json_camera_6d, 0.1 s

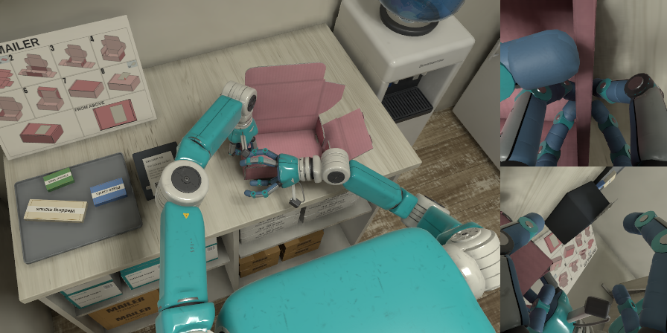R -1 18 1108, -98 8 21, -22 -48 -85, 92, tips 0 -53 123, 53 0 123, 0 53 123, -53 0 123. L -19 -51 1214, 4 51 86, -61 69 -39, 11, tips 0 15 120, 9 0 119, 0 -9 119, -16 0 120. Base. Camera 1901, 2 -52 -85
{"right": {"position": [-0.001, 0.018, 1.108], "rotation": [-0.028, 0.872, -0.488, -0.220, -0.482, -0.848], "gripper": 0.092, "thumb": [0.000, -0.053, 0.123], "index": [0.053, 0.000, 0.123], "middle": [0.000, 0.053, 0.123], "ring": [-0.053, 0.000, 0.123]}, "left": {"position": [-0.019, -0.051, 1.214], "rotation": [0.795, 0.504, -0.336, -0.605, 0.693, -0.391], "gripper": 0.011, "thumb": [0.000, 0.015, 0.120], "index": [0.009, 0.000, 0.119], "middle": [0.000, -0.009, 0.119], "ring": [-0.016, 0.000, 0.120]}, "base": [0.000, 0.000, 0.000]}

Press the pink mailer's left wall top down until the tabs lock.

{"right": {"position": [-0.006, 0.024, 1.116], "rotation": [-0.029, 0.872, -0.489, -0.220, -0.483, -0.847], "gripper": 0.093, "thumb": [0.000, -0.053, 0.124], "index": [0.053, 0.000, 0.123], "middle": [0.000, 0.053, 0.123], "ring": [-0.053, 0.000, 0.123]}, "left": {"position": [-0.020, -0.049, 1.217], "rotation": [0.795, 0.504, -0.338, -0.606, 0.693, -0.392], "gripper": 0.000, "thumb": [-0.001, 0.010, 0.118], "index": [0.003, 0.000, 0.116], "middle": [-0.004, -0.001, 0.115], "ring": [0.000, 0.000, 0.110]}, "base": [0.000, 0.000, 0.000]}
